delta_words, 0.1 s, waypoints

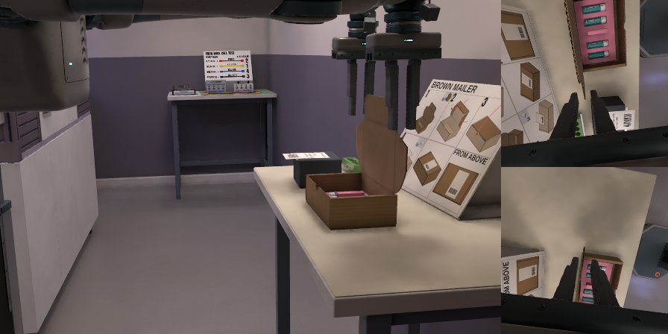R 283 139 1048, 1 100 -5, -99 0 -13, 24. L 253 139 1305, -1 100 5, -99 0 -13, 24. Base. Camera 350, 0 20 98, 100 2 0

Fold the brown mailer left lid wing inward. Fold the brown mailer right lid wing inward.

R down 25 L down 25 ccw 1 open 1 B500500500
